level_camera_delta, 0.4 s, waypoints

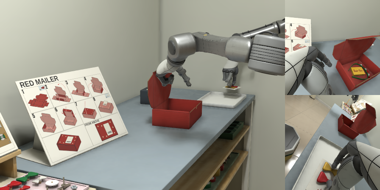R 487 418 2204, 0 100 0, -59 0 -81, 20, tips 15 22 122, 18 69 124, 7 48 70, -11 46 62. L 128 277 1531, 42 75 51, 85 -13 -52, 58, tips 10 0 134, 16 -102 135, 7 -47 80, -11 -43 71. Camera 1259, 0 21 98, 100 0 0

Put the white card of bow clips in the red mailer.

R491497493500504500485t500504499i501496498m500500500r500499500 L500500500500500500500t500500500i500501500m500500500r500500500
